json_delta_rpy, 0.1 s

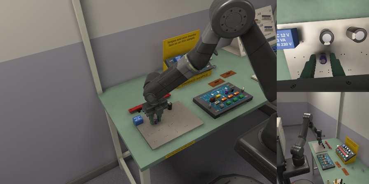R 442 357 21, 0 0 -100, 0 -100 0, 30. Base. Camera -99 684 693, 72 -33 -61, -48 -88 -8

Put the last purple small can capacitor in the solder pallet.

{"arm": {"grip": 0.00}}
